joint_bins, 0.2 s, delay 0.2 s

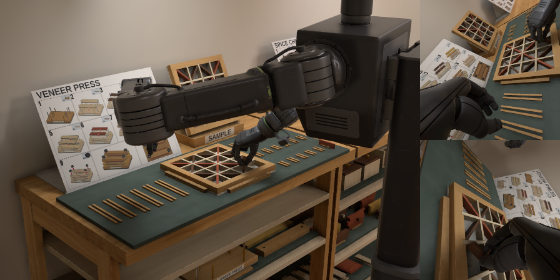R joints 38 60 -83 133 1 -63 55, 394 -164 59, 21 -18 -96, 86 51 10, 2, tips 12 32 105, 17 47 105, 3 46 104, -8 33 56, -18 33 51. L joints 77 48 -89 103 84 -47 -7, 519 108 164, 0 0 -100, -49 87 0, 13, tips 13 -27 105, 20 -52 106, 5 -52 105, -8 -34 56, -18 -33 50. Torso joints 831. Base. Camera -320 1216 705, 48 -80 -35, -86 -51 0

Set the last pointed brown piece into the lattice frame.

127 127 128 126 127 129 128 0 128 128 128 128 128 128 128 128 128 128 128 128 128 128 128 128 128 128 128 128 128 128 41 128 128 128 128 128 128 128 128 128 128 128 128 128 128 128 128 128 128 128
